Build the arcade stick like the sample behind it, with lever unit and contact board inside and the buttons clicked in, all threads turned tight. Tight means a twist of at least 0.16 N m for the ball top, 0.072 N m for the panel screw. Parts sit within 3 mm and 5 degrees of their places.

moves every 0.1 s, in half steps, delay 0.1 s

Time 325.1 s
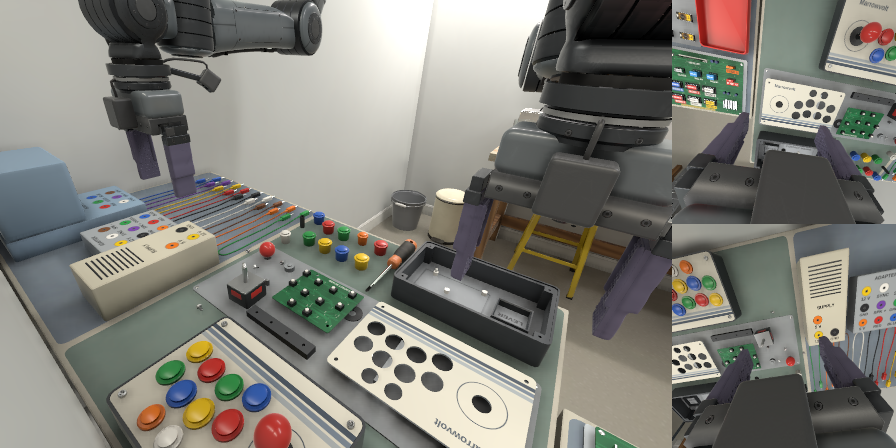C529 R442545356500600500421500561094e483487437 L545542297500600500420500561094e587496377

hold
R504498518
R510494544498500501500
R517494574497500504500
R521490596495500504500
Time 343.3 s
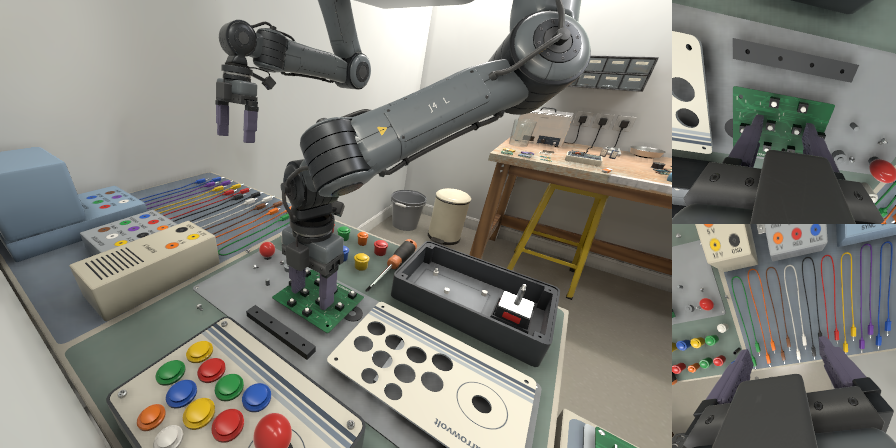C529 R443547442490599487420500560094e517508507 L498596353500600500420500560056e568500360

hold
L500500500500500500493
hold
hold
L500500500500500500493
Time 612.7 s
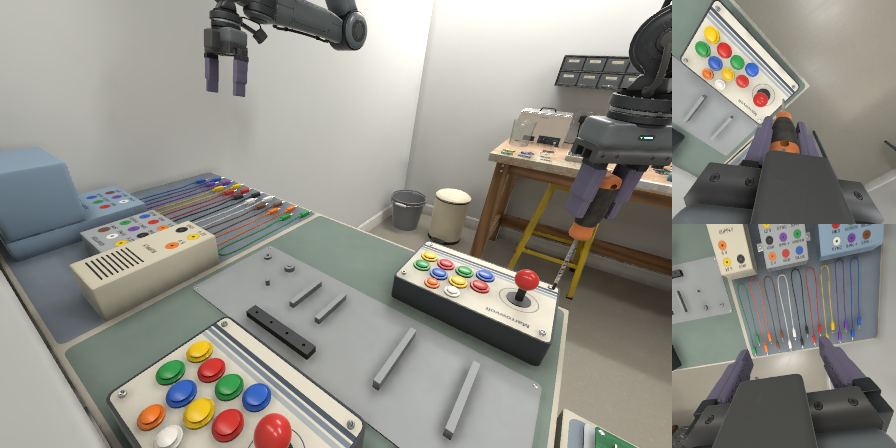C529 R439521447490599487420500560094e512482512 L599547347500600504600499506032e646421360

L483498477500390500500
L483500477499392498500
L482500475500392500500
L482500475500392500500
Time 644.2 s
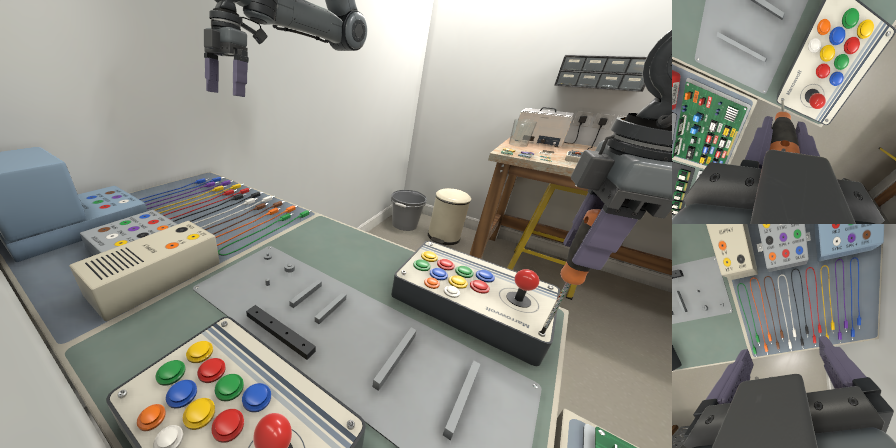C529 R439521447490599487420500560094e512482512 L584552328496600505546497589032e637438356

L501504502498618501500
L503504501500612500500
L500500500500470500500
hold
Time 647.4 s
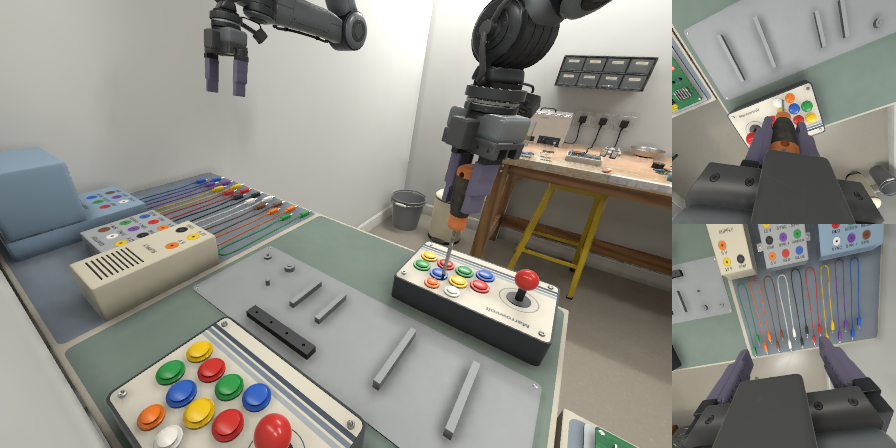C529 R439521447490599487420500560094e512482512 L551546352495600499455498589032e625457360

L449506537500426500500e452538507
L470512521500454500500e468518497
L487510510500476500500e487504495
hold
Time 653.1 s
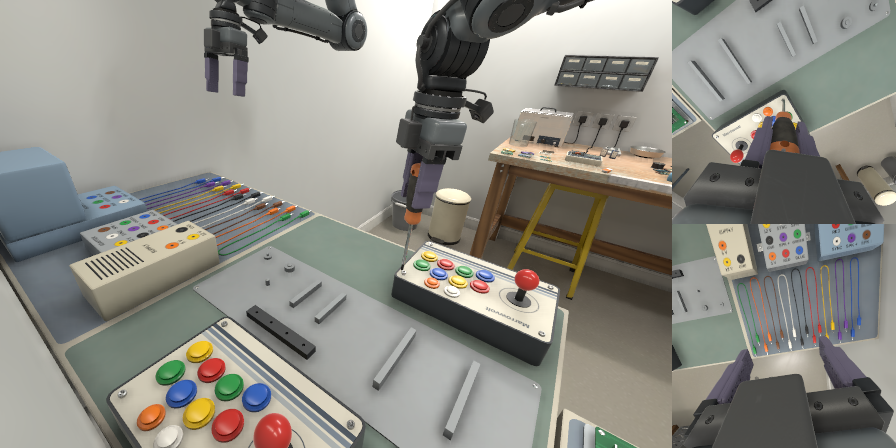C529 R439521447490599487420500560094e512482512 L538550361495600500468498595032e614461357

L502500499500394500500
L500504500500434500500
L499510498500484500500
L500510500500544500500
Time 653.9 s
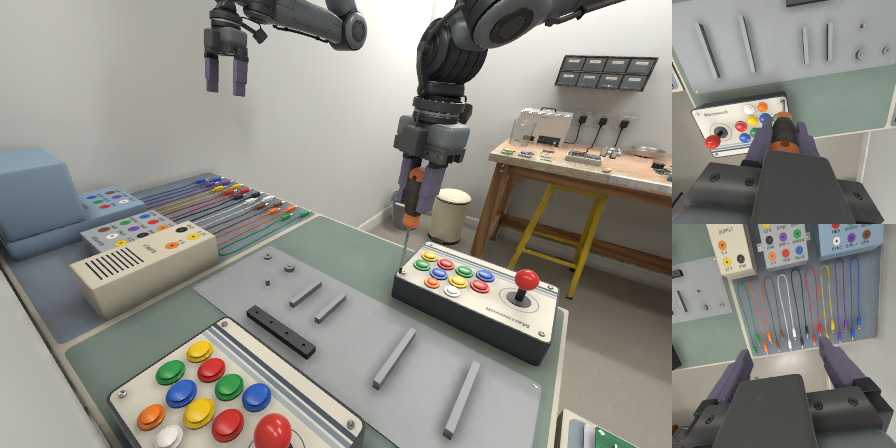C529 R439521447490599487420500560094e512482512 L538552361494600500454497589032e615462358

L503500501499616498500
L504500500498616496500
L504500498498606496500
L504500498499566498500
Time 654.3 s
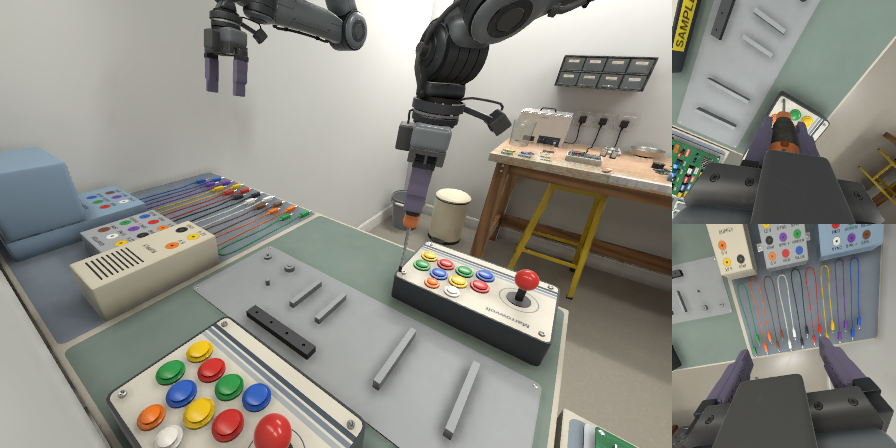C529 R439521447490599487420500560094e512482512 L538552362495600505538497592032e612459353

hold
hold
hold
L500502500499548498500
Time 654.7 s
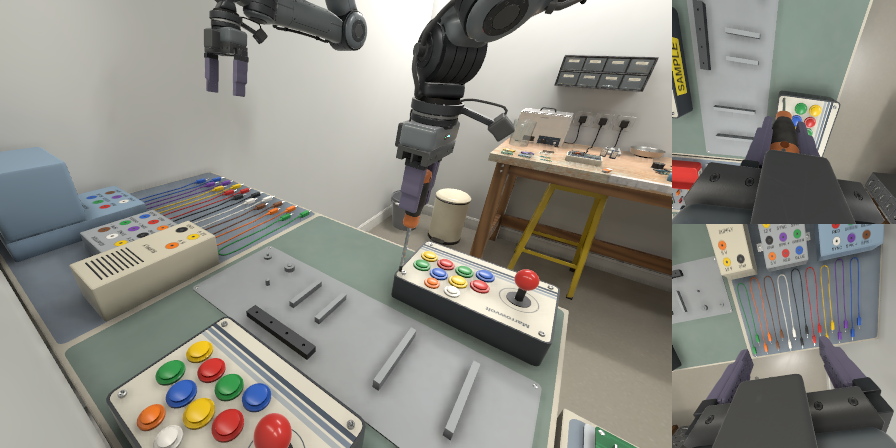C529 R439521447490599487420500560094e512482512 L538552361497600506563498577032e611458352

L500502500497598499500
L499502498497614499500
L501502497497612499500
L504500498497614499500
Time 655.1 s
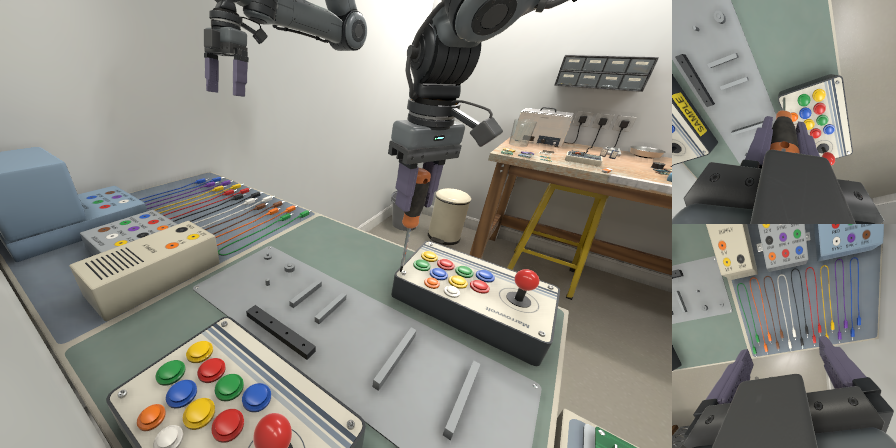C529 R439521447490599487420500560094e512482512 L538552362500600506595498530032e607457350

L505500497497614499500
L505500496497614499500
L500498496498614501500
L497498499501614502500e483482483
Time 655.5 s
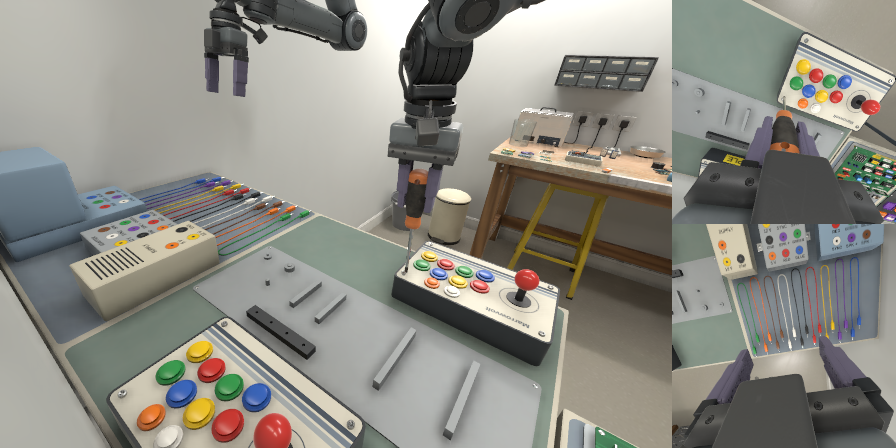C529 R439521447490599487420500560094e512482512 L539552361505600504585498447032e603455346

L497500499501614502500
L499500498499614503500
L500500500500614500500
L502500499500614500500
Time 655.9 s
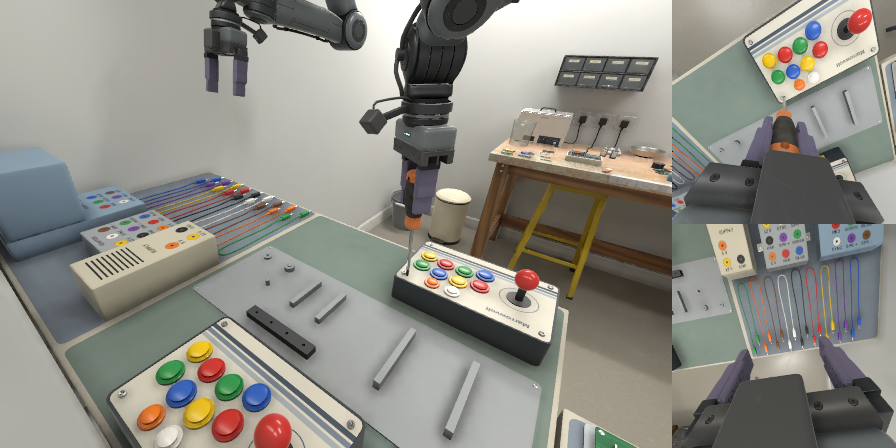C529 R439521447490599487420500560094e512482512 L539552361505600499514498401032e600451343

L499498498500606500500
L500492500500566500500
L499488498500514500500
L500492500502454499500
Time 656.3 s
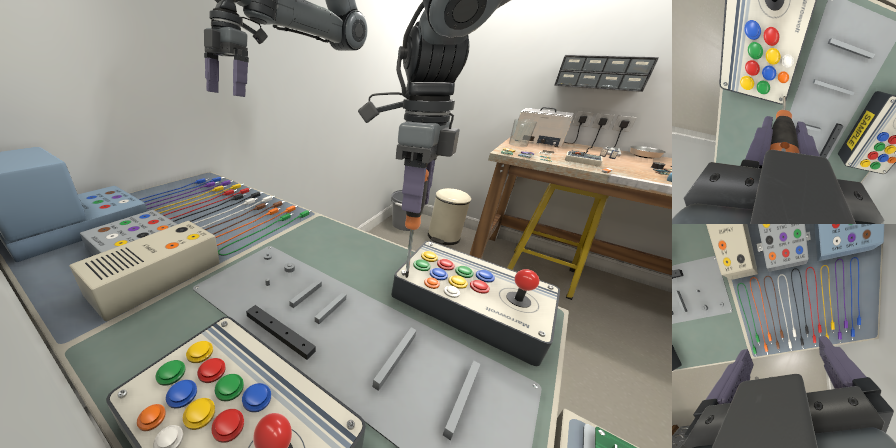C529 R439521447490599487420500560094e512482512 L539552361503600495446498416032e599448341

L501498502502408499500
L501500502500390500500
L501500502498388501500
L501500502499386498500
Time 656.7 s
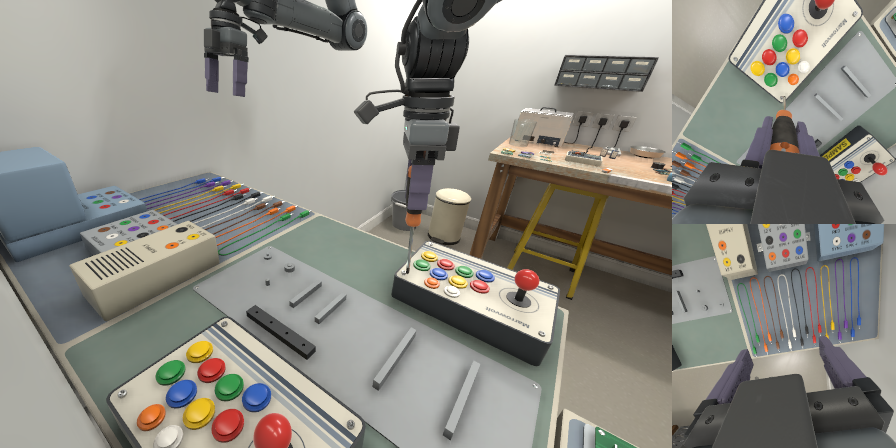C529 R439521447490599487420500560094e512482512 L539551361505600498499498400032e600450343

L501500502499386498500
L498498501500386500500
L498500501500386500500e514506507
L500500500500386500500
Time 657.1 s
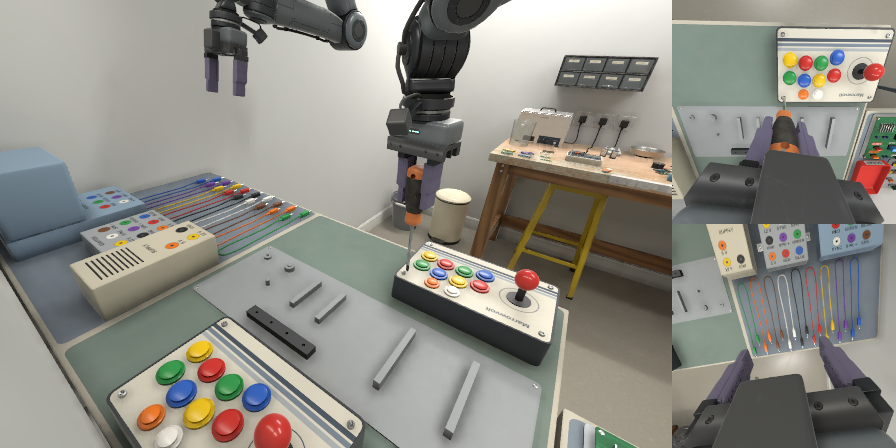C529 R439521447490599487420500560094e512482512 L539550361505600503576498435032e602454345

L498498501500386500500
L498500501500386500500
L498500501499386498500
L497500499499386498500
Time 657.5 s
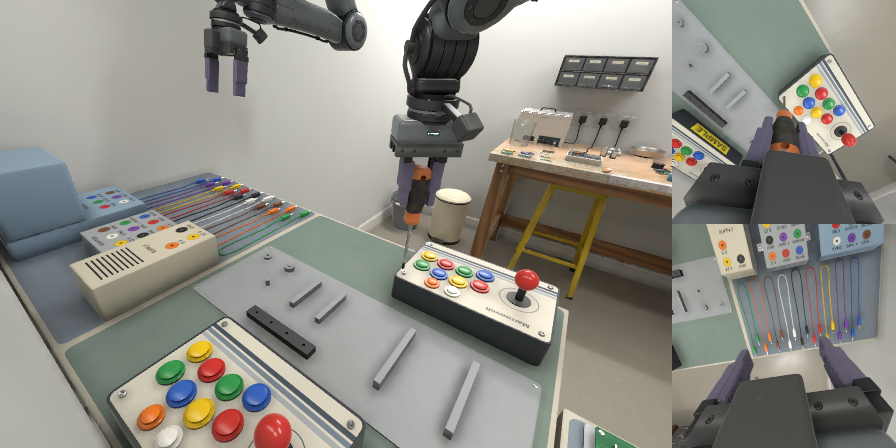C529 R439521447490599487420500560094e512482512 L539551361501600506599498516032e606455348

L497500499500386500500
L499500498500386500500
L500498500500386500500
L499498498500386500500
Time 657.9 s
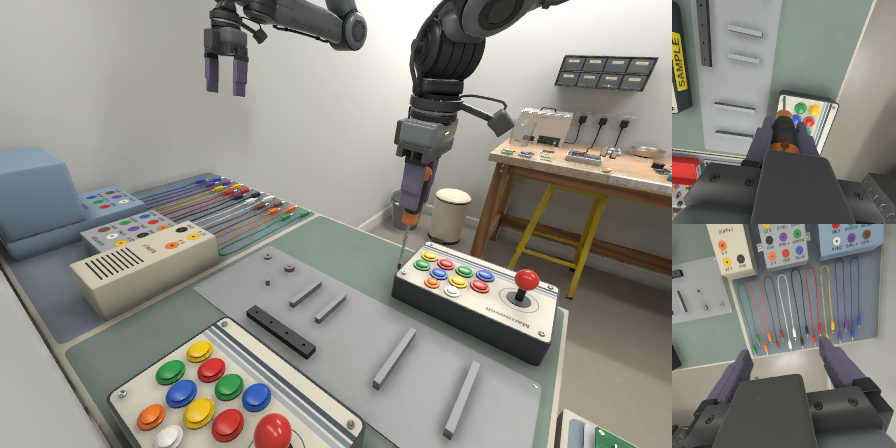C529 R439521447490599487420500560094e512482512 L538551361497600505552497586032e610458352

L499500498500386500500
L499500498500386500500
L500500500500386500500
L502500499500386500500e501514517
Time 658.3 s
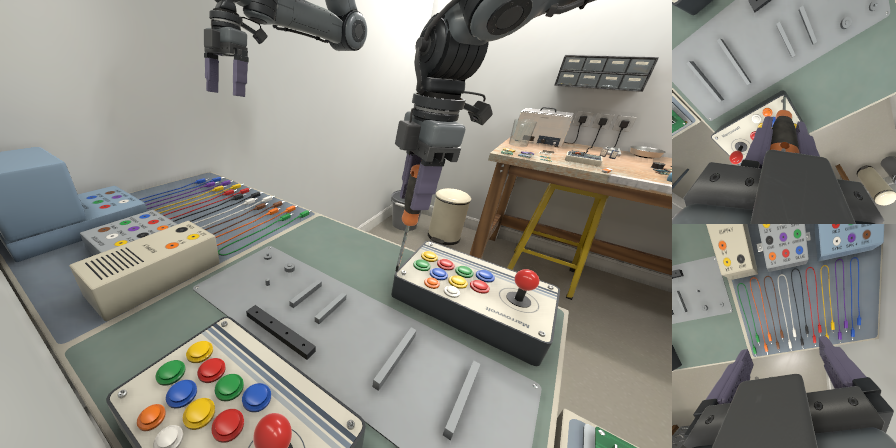C529 R439521447490599487420500560094e512482512 L538550361494600501468498595032e614461356

L502500499500394500500
L499500498500434500500
L500500500500476500500
hold
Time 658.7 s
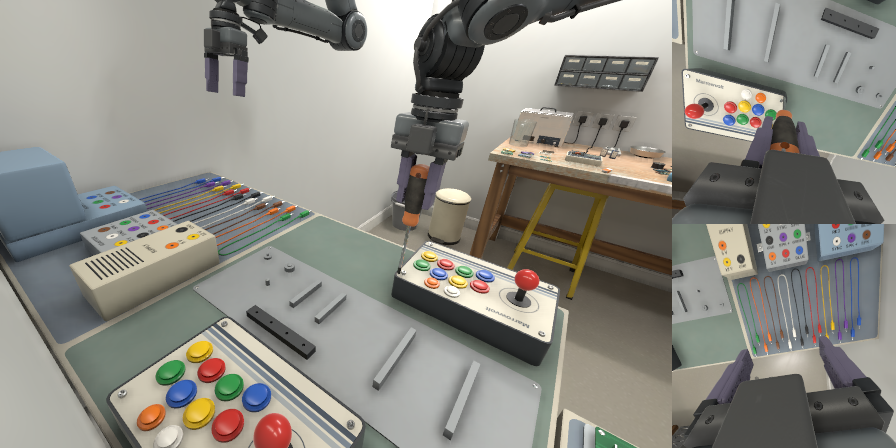C529 R439521447490599487420500560094e512482512 L538551361495600497414497551032e614464360

hold
L501494502503500496500
L504488503505500496500
L504490503506500493500
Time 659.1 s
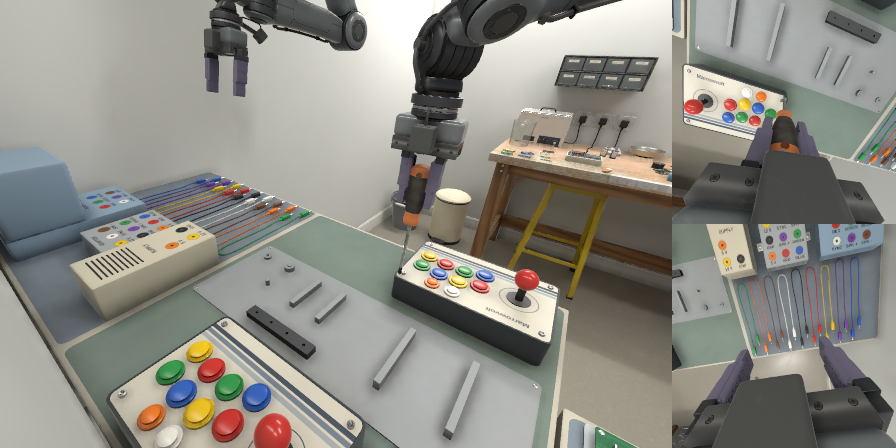C529 R439521447490599487420500560094e512482512 L539550361496600498413498549032e613464359

L506496504506500493500e480496485
L502498504505500496500
hold
hold
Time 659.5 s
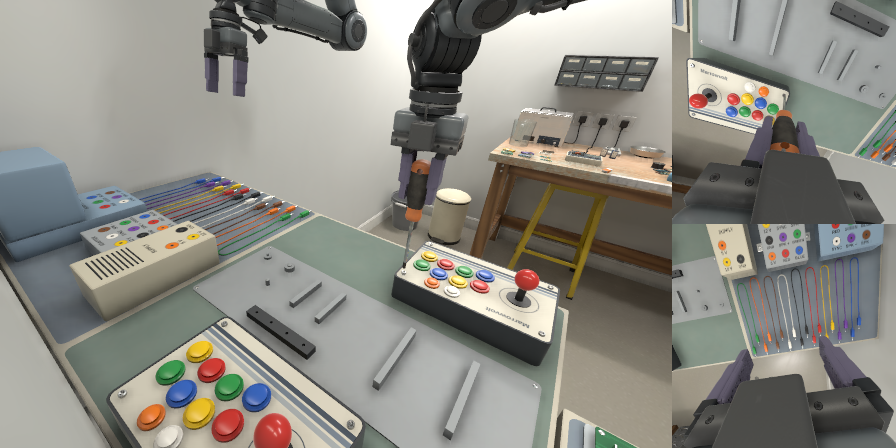C529 R439521447490599487420500560094e512483512 L539549362501600501413500548032e610464357

L500500500
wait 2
L502504499
L502510499e499494494
L503512501497500499500e498492490
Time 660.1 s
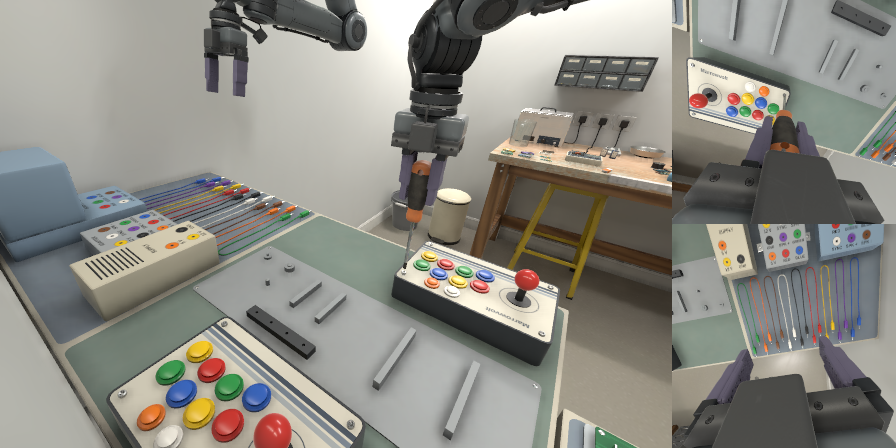C529 R439521447490599487420500560094e512483512 L540549362501600502413500549032e611464357

L500510500498508501500e498490490
L498506501500548500500
L498508501500592500500
L499508503500612500500
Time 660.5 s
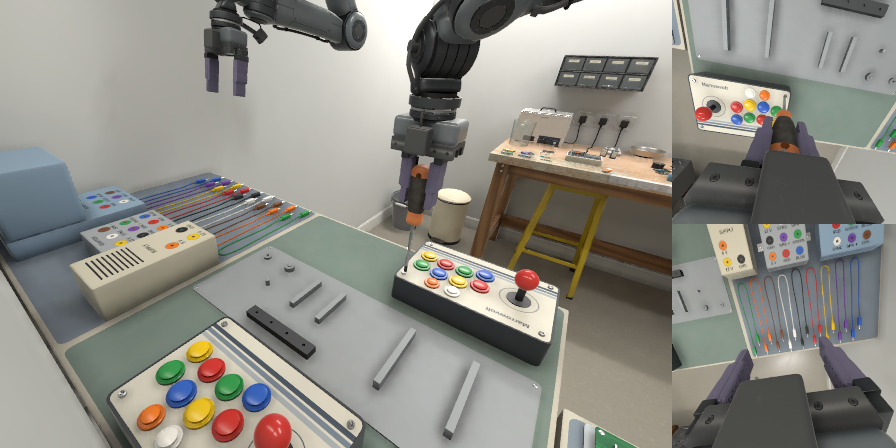C529 R439521447490599487420500560094e512482512 L539550361501600501427501569032e610462355

L501510502501616502500
L502510504500616500500
L502510504500616500500
L502510504500616500500
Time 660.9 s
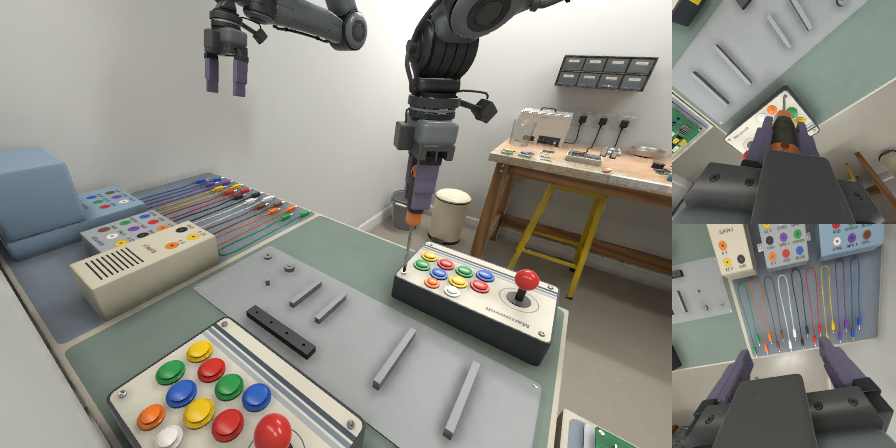C529 R439522447490599487420500560094e512482512 L539551361501600500505500600032e608459352

L504510503499608498500
L504510503499568498500
hold
hold
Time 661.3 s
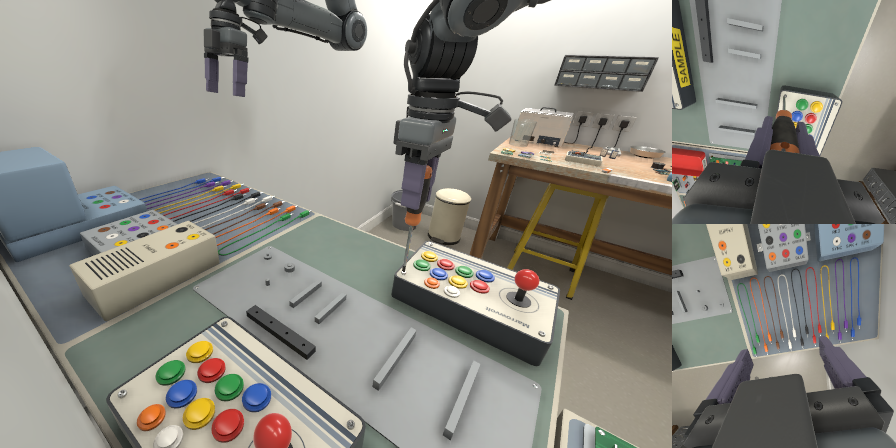C529 R439521447490599487420500560094e512482512 L539551362500600500563500578032e607456349

hold
L504502503
L504494505499494498500
L504494503499452498500e500500500
L500496500500408500500
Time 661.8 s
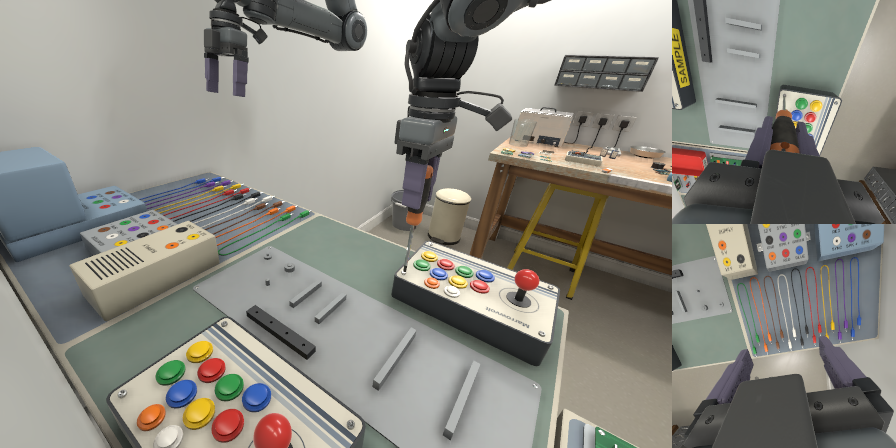C529 R439521447490599487420500560094e512483512 L540550362501600499561500579032e608456349

L500498500500390500500
L500500500500386500500
L500500500500386500500
L500500500500386500500
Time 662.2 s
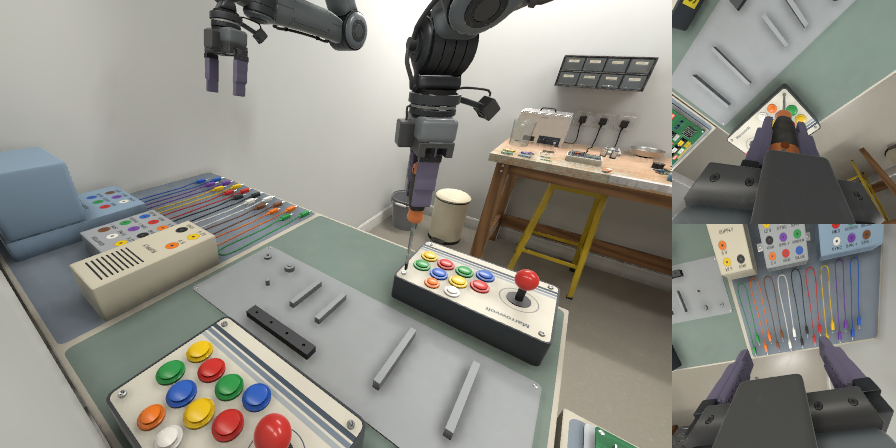C529 R439521447490599487420500560094e512482512 L540550362501600500489500599032e608458351

L500500500500386500500
L500500500500394500500
L502506499498434501500
L500510500498484501500
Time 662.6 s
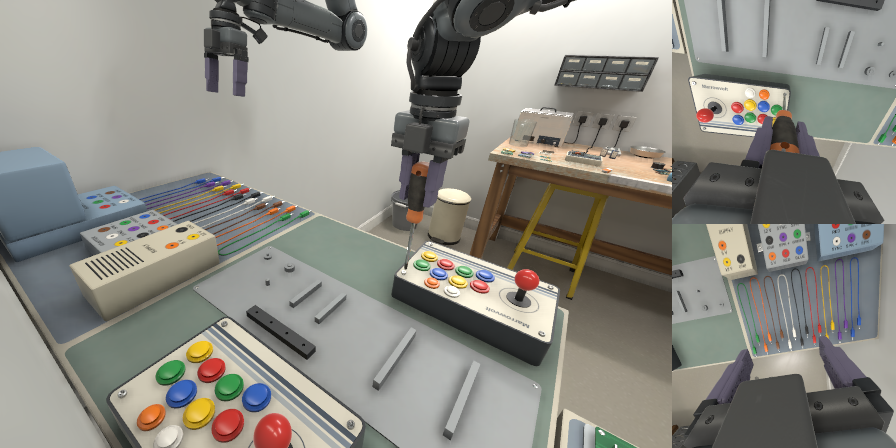C529 R439521447490599487420500560094e512482512 L540550362501600501418500558032e610462355

L500508500500544500500e495492489
L500508500500592500500
L500508500500612500500
L499508503500616500500
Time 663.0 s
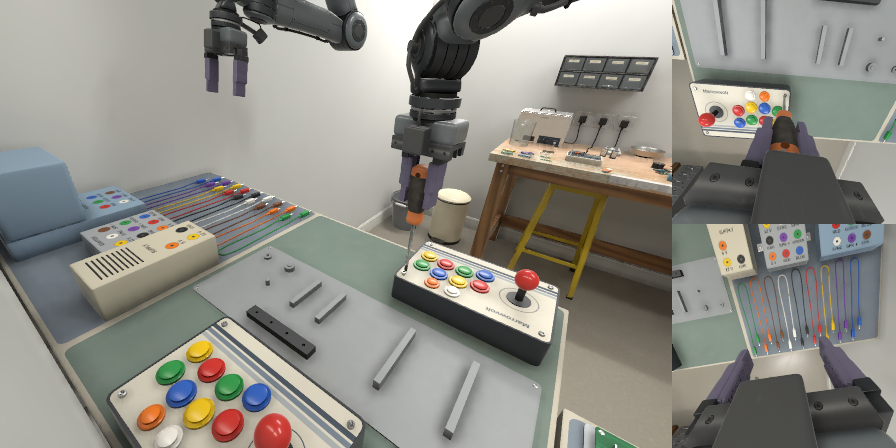C529 R439521447490599486420500560094e512482512 L540551362501600501435500576032e609461354

L499508503500618500500
L501508502500618500500
L502508504503618501500
L502508504502610499500
